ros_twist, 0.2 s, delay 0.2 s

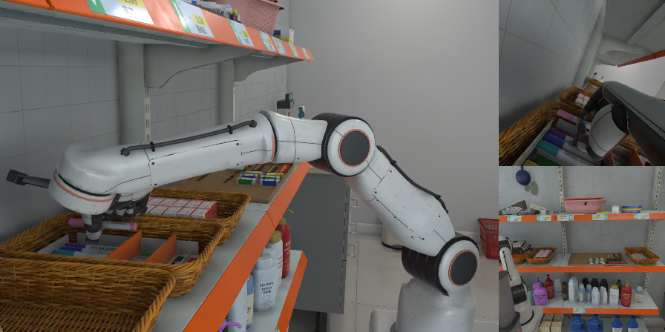R 706 183 55, 32 -43 -84, 5 -88 47, 0, tips 25 52 154, 26 81 157, 10 62 96, -14 59 85, -31 58 77. Base. Camera 227 1009 357, 22 -96 -19, -97 -23 1

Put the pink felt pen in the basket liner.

twist: {linear: {x: -0.003, y: -0.004, z: -0.032}, angular: {x: 0.00, y: 0.00, z: 0.00}}
gripper: {position: 0.000}
thumb: {thumb_x: 0.000, thumb_y: 0.000, thumb_z: 0.000}
index: {index_x: 0.000, index_y: 0.000, index_z: 0.000}
middle: {middle_x: 0.000, middle_y: 0.000, middle_z: 0.000}
ring: {ring_x: 0.000, ring_y: 0.000, ring_z: 0.000}
little: {little_x: 0.000, little_y: 0.000, little_z: 0.000}
cmd_vel: {linear: {x: 0.000, y: 0.000}, angular: {z: 0.00}}
